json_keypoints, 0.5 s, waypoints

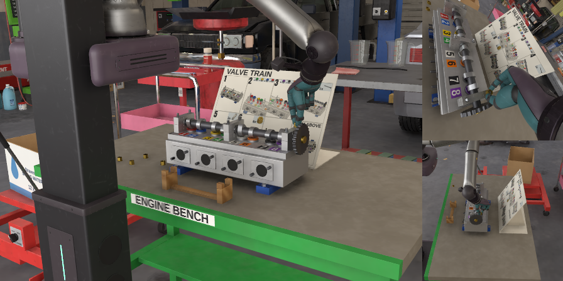R 466 -223 175, 0 0 -100, 67 74 0, 2, tips 17 35 124, 16 59 125, 7 44 64, -10 42 56, -22 41 51. Base. Camera -735 -825 499, 77 57 -27, 59 -81 -3
{"arm": {"points": [465.8, -223.2, 294.6, 458.4, -231.3, 174.7, 473.1, -215.0, 174.6], "thumb": [16.7, 34.5, 124.0], "index": [15.9, 58.8, 125.1], "middle": [6.6, 44.2, 63.5], "ring": [-9.8, 41.9, 56.5], "little": [-21.6, 40.5, 51.3]}, "base": [0.0, 0.0, 0.000]}

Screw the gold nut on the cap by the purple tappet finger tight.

{"arm": {"points": [465.8, -223.1, 294.9, 457.0, -219.2, 174.9, 474.9, -228.2, 175.0], "thumb": [15.4, 47.2, 120.0], "index": [17.8, 46.4, 120.8], "middle": [6.6, 44.7, 63.2], "ring": [-10.8, 42.7, 55.7], "little": [-21.2, 40.6, 51.2]}}
